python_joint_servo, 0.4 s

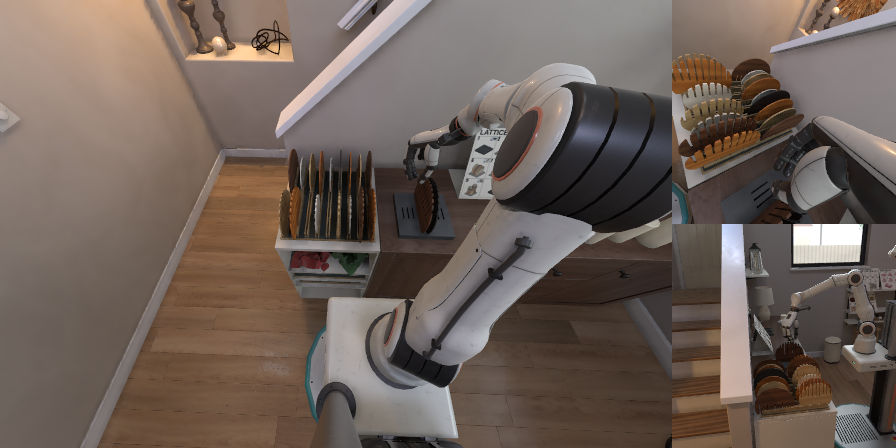R joints 21 12 105 12 62 -85, 570 -102 257, -20 -4 -98, 83 52 -19, 14, tips 21 49 177, 33 83 178, 9 84 177, -14 57 93, -30 55 84. Torso joints 578. Base. Camera 11 158 811, 54 2 -84, 3 -100 0
arm.servo_j([0.374, 0.202, 1.837, 0.215, 1.091, -1.475])
arm.gripper.move(0.014)
arm.move_thumb(0.021, 0.049, 0.177)
arm.move_index(0.033, 0.083, 0.178)
arm.move_middle(0.009, 0.084, 0.177)
arm.move_ring(-0.014, 0.057, 0.093)
arm.move_little(-0.030, 0.055, 0.084)
torso.move(0.578)
base.move(0.000, 0.000, 0.000)

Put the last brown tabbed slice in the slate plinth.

arm.servo_j([0.286, 0.111, 1.932, 0.105, 0.910, -0.982])
arm.move_thumb(0.021, 0.048, 0.177)
